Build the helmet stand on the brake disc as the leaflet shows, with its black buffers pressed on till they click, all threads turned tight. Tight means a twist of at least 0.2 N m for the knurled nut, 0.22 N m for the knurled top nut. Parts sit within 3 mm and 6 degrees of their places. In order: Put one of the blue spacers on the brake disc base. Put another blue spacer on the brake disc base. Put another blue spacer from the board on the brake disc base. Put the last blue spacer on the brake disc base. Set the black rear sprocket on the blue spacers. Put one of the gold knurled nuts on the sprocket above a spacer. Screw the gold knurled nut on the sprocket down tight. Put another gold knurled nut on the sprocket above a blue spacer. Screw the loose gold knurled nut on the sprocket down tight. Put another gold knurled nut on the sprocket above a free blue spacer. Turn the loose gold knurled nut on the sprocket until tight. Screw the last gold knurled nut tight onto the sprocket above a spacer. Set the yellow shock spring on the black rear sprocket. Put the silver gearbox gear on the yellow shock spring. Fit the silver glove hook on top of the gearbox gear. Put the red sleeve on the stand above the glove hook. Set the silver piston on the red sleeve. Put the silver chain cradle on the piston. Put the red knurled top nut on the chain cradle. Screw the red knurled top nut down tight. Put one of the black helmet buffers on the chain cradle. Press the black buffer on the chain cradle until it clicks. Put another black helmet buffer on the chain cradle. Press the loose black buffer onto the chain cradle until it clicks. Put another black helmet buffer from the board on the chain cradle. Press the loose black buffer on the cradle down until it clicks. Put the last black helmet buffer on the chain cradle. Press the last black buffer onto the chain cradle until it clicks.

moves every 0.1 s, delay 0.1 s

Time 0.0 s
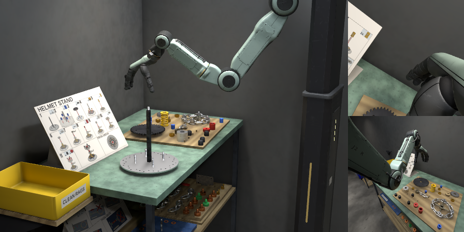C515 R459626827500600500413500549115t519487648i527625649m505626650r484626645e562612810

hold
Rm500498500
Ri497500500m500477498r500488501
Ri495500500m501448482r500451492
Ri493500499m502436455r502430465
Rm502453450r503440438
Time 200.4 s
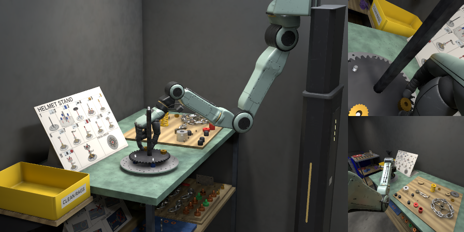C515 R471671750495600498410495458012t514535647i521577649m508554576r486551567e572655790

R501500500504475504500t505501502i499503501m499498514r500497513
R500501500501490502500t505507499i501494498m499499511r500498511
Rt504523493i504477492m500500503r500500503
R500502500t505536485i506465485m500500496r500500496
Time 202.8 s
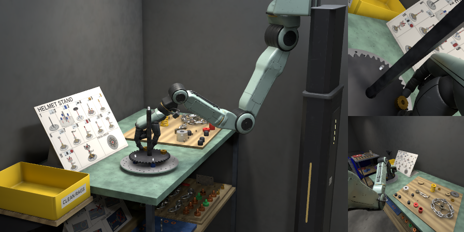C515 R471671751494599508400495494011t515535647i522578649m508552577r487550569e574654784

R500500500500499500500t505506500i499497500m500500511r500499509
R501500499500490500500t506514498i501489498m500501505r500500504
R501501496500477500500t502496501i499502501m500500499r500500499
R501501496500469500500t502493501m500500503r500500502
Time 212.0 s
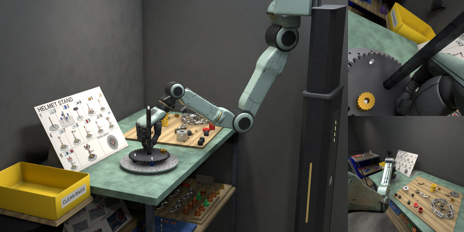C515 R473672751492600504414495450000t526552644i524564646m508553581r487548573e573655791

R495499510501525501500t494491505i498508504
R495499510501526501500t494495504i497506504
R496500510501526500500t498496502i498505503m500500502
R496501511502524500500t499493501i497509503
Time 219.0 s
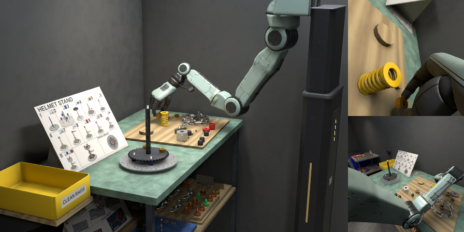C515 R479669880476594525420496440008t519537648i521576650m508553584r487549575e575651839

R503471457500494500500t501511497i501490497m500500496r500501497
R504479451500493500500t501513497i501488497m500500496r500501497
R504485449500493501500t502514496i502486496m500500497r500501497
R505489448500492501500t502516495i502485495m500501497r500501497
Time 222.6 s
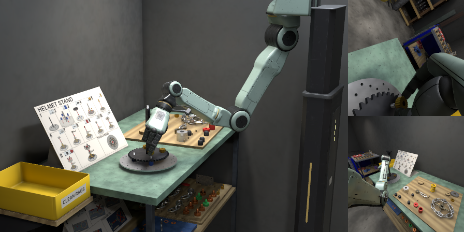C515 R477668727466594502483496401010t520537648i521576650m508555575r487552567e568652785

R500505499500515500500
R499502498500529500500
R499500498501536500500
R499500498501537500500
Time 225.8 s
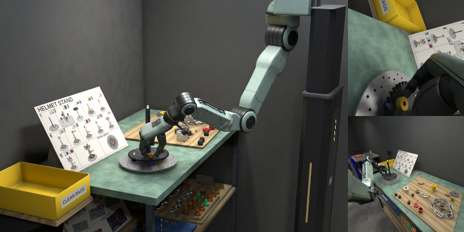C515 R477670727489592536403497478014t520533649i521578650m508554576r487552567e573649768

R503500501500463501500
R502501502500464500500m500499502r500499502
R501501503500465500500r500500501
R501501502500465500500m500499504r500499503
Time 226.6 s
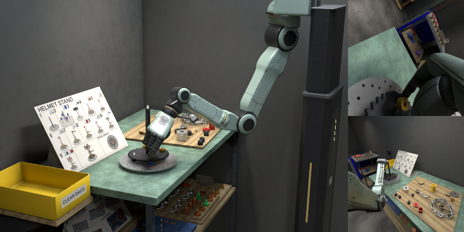C515 R477670727458591508476497403014t520533649i521579650m508552583r487549574e574655785

R500501502499477500500t500501500i500499500
Rt500507499i500494499m500500502r500500501
R500500499500512499500t501515496i502486496m500500497r500500497
R500500497500529499500t502523493i503479493
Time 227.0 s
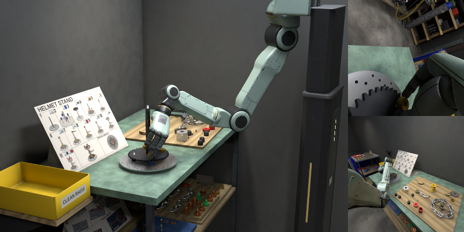C515 R477671727457590493509496400012t520534649i521578650m508552589r487548579e569653787

R500499496500535499500t503524492i504478492m500500496r500500496
R500499497500536500500m500500496r500500497
R499499497500536501500t504524492m500500496r500500497
R499499497500535501500m500500496r500500497
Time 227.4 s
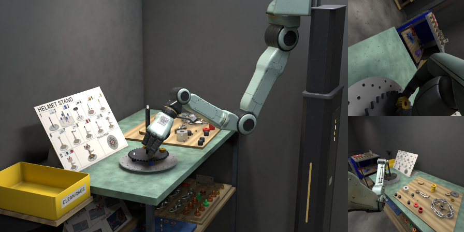C515 R477671727460591513463497407008t518537648i522575649m508552584r487549575e576656784

R498499497500535500500t505524492m500500496r500501497
R498499497500536500500
R497499498501537501500t505523492i503480493m500500497r500501497
R497499498501539501500
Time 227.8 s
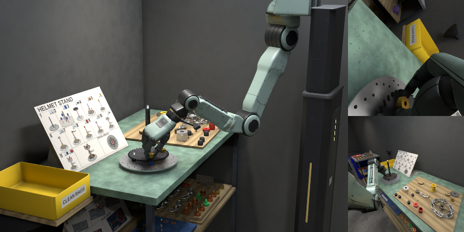C515 R477671727472591531421497439008t518537648i522575649m508552579r487549571e578654776

R497499498501540500500t504523493m500501498r500501497
R497499499501539500500
R497499499500538500500
R497499500500535500500t505522493i502481494m500501499r500501499
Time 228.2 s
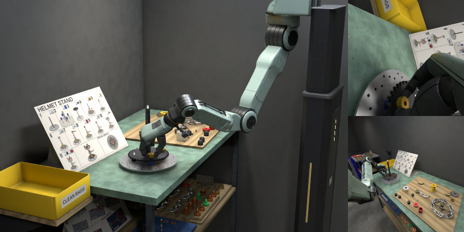C515 R477671727494591542400497492008t519537648i522575649m508553577r487551568e571646763

R497499501501532500500t505521493i501482494
R498499501501529500500t505520494i501483495
R498499501500525500500t504519494i502484495
R498499501500522500500
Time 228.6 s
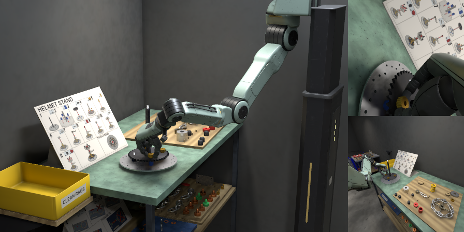C515 R476671727514591540409497541009t520537648i521575649m508554576r487551567e560631752

R498500501500521500500t503515495i502487496
R499499501500516500500t501506499i501495499
R499499501500509500500t500499500i500501500
R500499500500497500500
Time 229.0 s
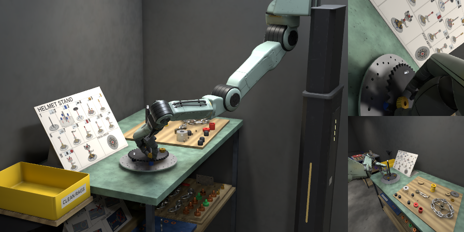C515 R476671727526591534425496566009t520536648i521576649m508554576r487551567e552618747

R501500500500485500500
R502500500500480500500t501500500i500501500
R502500500500478500500
R502500499500475500500
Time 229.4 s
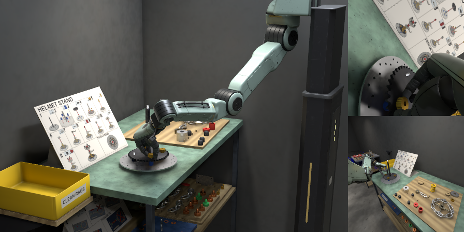C515 R476671727520591537416497554013t520534649i521577650m508554576r487552567e556625749

R503501499500472500500t499500500
R504501500500469500500t499500499i500499500
R504500501500466501500
R503500501500464500500
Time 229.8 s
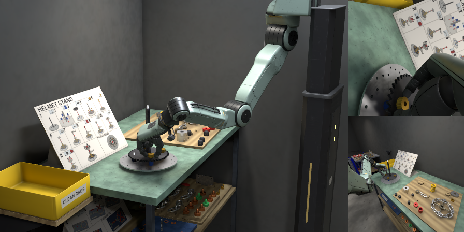C515 R477671726503590542401497514013t520534649i521578650m508554576r487552567e567640758

R503501501500462500500
R503501501499461500500
R503500502499462500500
R503500503500464500500
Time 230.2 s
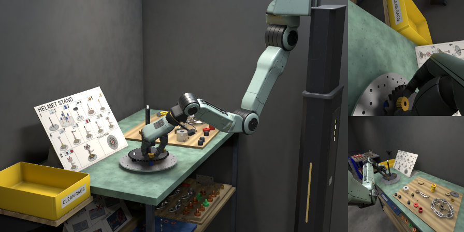C515 R477671726479590537409496458013t520534648i521577650m508554576r487552567e576652771

R502501503500465500500
R501501502499466499500
R501501503499466499500
R501501503499466499500
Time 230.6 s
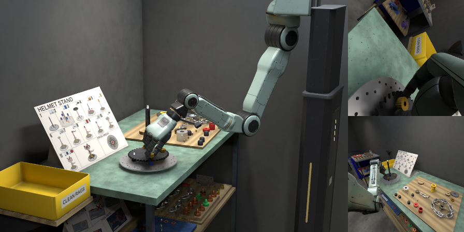C515 R477671727463590522443496418013t520534648i521578650m508554576r487552567e579656781

R500501503500465499500
R499501504500463498500
R499500503499468498500t500501501i500499501m500498514r500497513
R499500502499481499500t500502500i500498500
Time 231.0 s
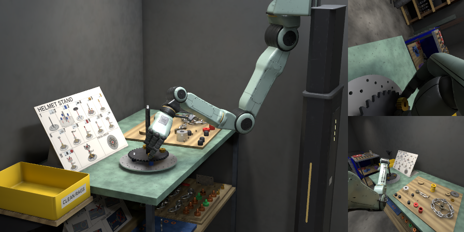C515 R478671727457590500494497400013t520533648i521577650m508554576r487552567e572654786

R500500500500500499500t501512498i502488497m500499508r500499508
R500500498500520499500t502520494i503480493m500501497r500501497
R500500497500533499500t502521493i503479492m500500496r500500496
R500500497500536499500t502522493i503479493m500500496r500500497
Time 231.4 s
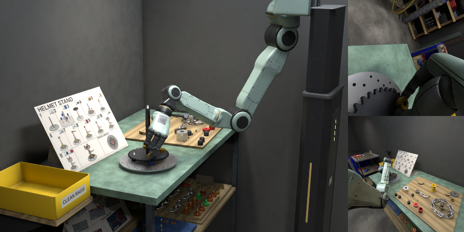C515 R477671727457590498496496400009t519536648i521575650m508552586r487549577e571654787

R500500497500535500500m500500496r500500497
R499500497500535501500r500500497
R499500497500535501500t503519494i503481493m500500496r500501497
R498499498501536500500t503518495i503482494m500500496r500501497
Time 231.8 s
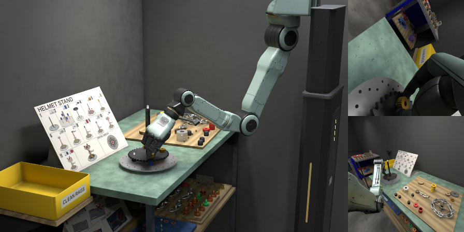C515 R477671727463591519447496416008t519536648i521575650m508552581r487549572e578656782

R498500498501537500500t503516496i503484495r500501497
R497500498501537500500m500501497r500501497
R497500499500539500500t502515496i502485495
R497500499500540501500t502514496i501486496r500501498
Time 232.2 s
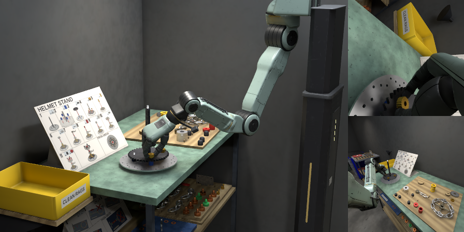C515 R477671727479591536411497455009t519536648i522575650m508553577r487550569e576652772

R497500499501539501500t502513496i501487496m500501499
R497500500501537500500t502512497i502488497
R497499501501534500500
R497499501501531500500
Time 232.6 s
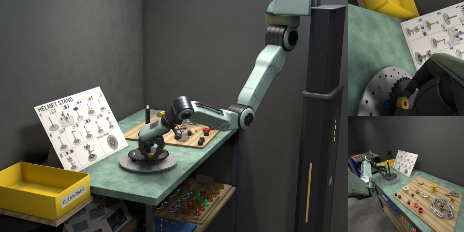C515 R476671727502591542401496512009t519536648i521575650m508554575r487551567e568641759

R498500501500527500500t502511497
R498500501500524500500i501489497
R498500501500522500500t501510498i501490497
R499500501500518500500
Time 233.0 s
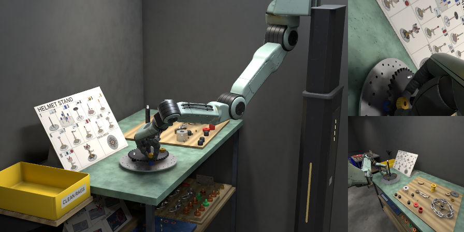C515 R476671727519591538415496552010t520536648i521575650m508554575r487551567e557626750

R499499501500510500500t501509498i501491497
hold
Ri501492498
Rt502510497i501491497
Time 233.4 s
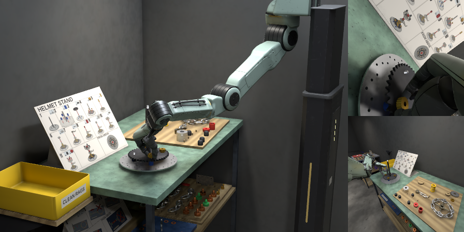C515 R476671727525590534425496566010t519535648i521575650m508554575r487551567e552618747

R500500500500501500500t501507498i501493498
R500500501500503500500t500502500i500498500
R500499500500501500500t500499500i500501500
R501500499500492500500
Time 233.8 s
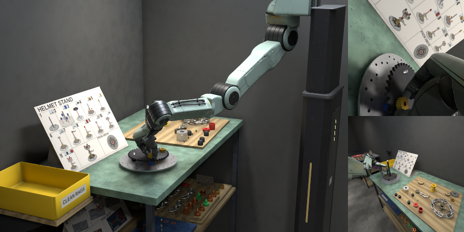C515 R476671727526591534426496568011t519534649i521576650m508554575r487551567e551617746

R502500499500483500500t500499500i500501500
R502500500500479500500t500499500i500501500
R502500500500477500500i500501500
R503500499500474500500t500499500
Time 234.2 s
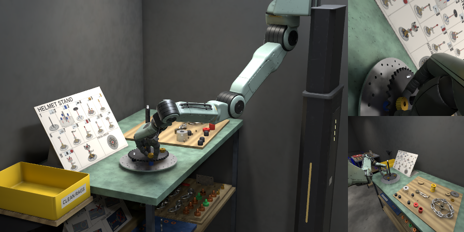C515 R476671727517591539412496547014t519533649i521577650m508554575r487551567e557627750

R503500499500471500500
R503501500500468500500
R503501501500465500500m500499502r500499502
R504500501500462500500i499501500m500499507r500498506
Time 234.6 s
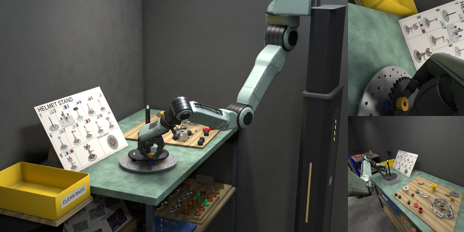C515 R477671726498590543400497503014t519533649i521578650m508554575r487551567e568641759

R504500501500461500500r500498509
R503501502499462500500i500501500m500499508
R502501502499463500500m500499506r500499506
R502501503499465500500m499500506
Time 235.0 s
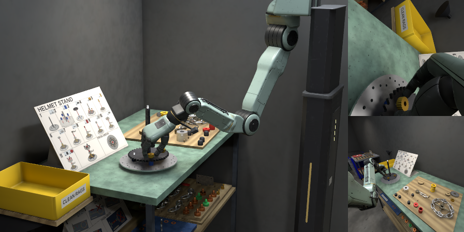C515 R477671726475590535415496447014t519533649i520579650m508552584r487549576e577652772

R502501503499466499500m499500503r500500503
R501500503500466499500m500500503
R500500503500465499500r500500501
R500501503499465499500
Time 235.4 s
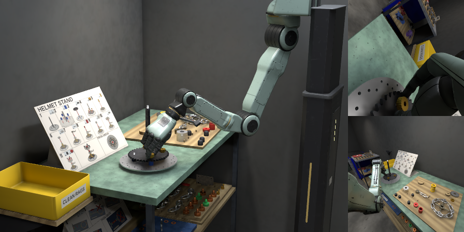C515 R477671727460590518454497411014t519533649i521580650m508552589r487549579e578656782

R500501503499465499500
R500501503500465499500
R499501503500474498500t500504500i500496500
R499500502499487498500i500496499
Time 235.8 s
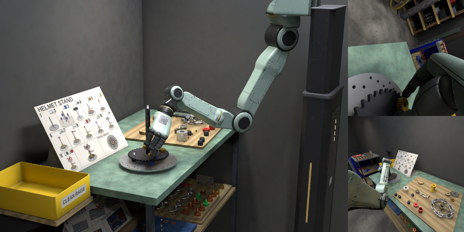C515 R477671727456590496503497400014t519533649i521579650m508552590r487548580e571654787

R500500499499506499500t501500500i499500500
R500500497500525499500t500502499i500498499
R500500497500534499500t501512497i502488497m500500497r500500498
R500500497500536500500t502521494i503479494m500499496r500500496
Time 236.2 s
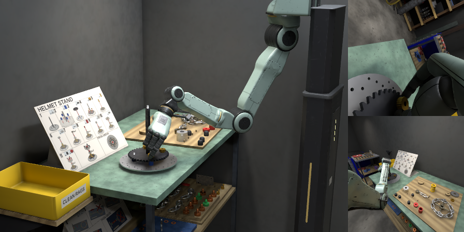C515 R477671727458591503486496401011t519534648i521577650m508552590r487548580e572654786

R499500497500536500500t503524492i504477492
R499500497500535500500m500500496r500500496
R498500497501535501500t503522493m500500496r500500497
R498500497501536501500t503521494i503479493m500500496r500500497
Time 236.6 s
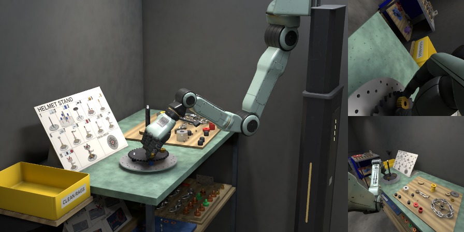C515 R477671727465591523438496422007t519537648i521575649m508552584r487549575e578656781

R498500498500537500500t503520494i503481494m500500496r500501497
R497500498500538500500t503518495i503483495m500500496r500501497
R496500499501539500500t503516495i503484495m500500496r500501497
R496500499501539500500t502514496i501486496m500501497r500501497
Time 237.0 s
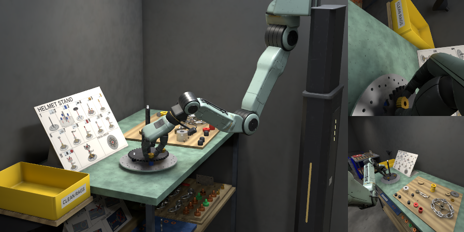C515 R477671727483591538406497466008t519537648i522575650m509552579r487549571e576652771

R497500499501539500500t502512497i501488497
R497500500501536501500i501489497m500502498r500501498
R497500501501533500500t502511498i502489497r499502499
R498500501500530500500t502510497i502491497
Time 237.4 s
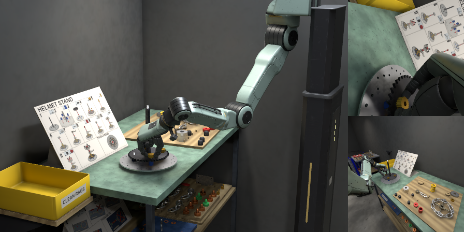C515 R476671726506591542402496522009t519536648i521575650m509553576r487551568e567640758

R498500502500526500500t501509498i501491498
R498500501500523500500t501508498i501493498
R498500501500522500500t501510497i501490497
R499500502500517500500t501505499i501495499
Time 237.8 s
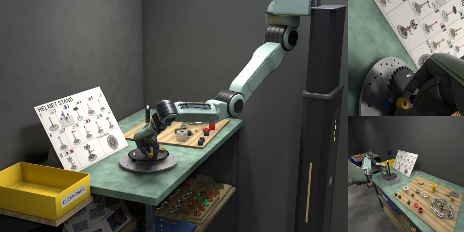C515 R476671727521591536418496558010t519536648i521575650m509554576r486552568e556625749

R499500501500511500500t501500500i501500500
R500500500500501500500i500501500
R501500500500488499500t500499500
R502500499500481500500i499501500
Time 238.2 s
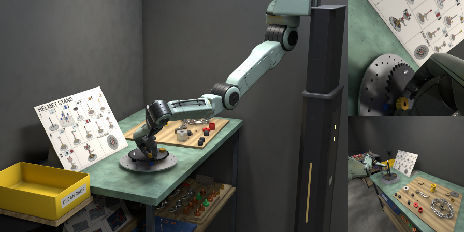C515 R476671727525591534424496565012t520535649i521577650m509554576r486552568e552617746

R502500500500479500500t500499500i500501500
R502500500500476500500t500499500i500501500
R503500499500472500500
R503500499500470500500
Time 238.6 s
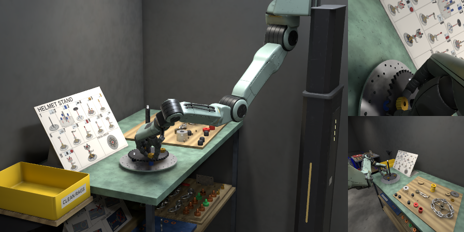C515 R476671727512590541406497535014t520533649i521578650m509554576r486552568e560631752

R503500500500467500500m500500501r500499501
R503501501500464500500m500499502r500499502
R504501501499462500500i500501500m500499507r500498506
R503500502499461500500m500498508r501498507
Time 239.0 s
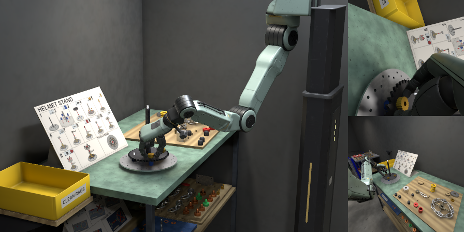C515 R477671726490590542401497484013t520533649i521578650m509553577r486551569e571646763

R503500502500462500500m500500503
R503501502500464500500i499501500m499500503r501499505
R502501502499465500500m499500503r500499504
R501501503499465500500m500500503
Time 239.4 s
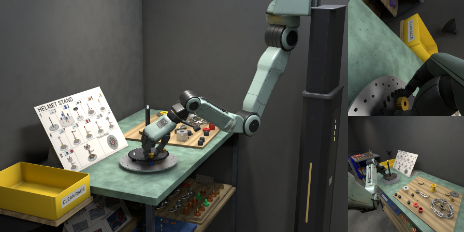C515 R477671726469590530426497433014t520533649i521579650m508552583r487549577e578654776

R501500503499466499500m500500503r500500502
R501501503499466499500m500500503r500500501
R500501503499465499500
R499501504500465499500m500501503
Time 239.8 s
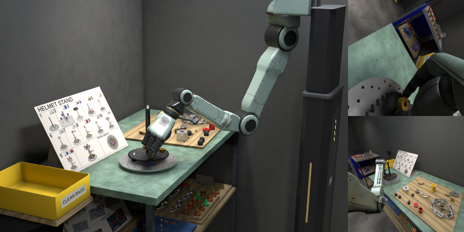C515 R478671727458590510469496405014t520533649i520580650m508552587r487549579e577656784

R499500504500467499500t500501500i500498500
R500500502499477498500
Rt500506499i501494499m500500499r500500499
R500501499500512499500t501515496i502486496m500500496r500500497
